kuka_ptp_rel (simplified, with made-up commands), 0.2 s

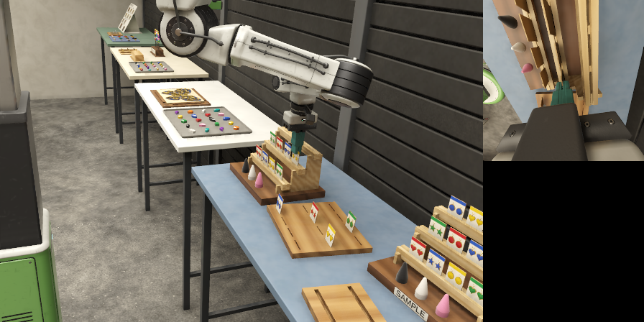R joints 35 78 -111 124 67 -78 4, 725 162 154, 1 5 -100, 100 0 1, 1. Torso joints 590. Base. Camera 50 -1043 671, 35 86 -38, 93 -36 5

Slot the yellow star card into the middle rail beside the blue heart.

PTP_REL {A1 -1.65, A2 0.12, A3 -0.24, A4 -0.89, A5 0.11, A6 -1.21, A7 0.90}
GRIP(0.0)
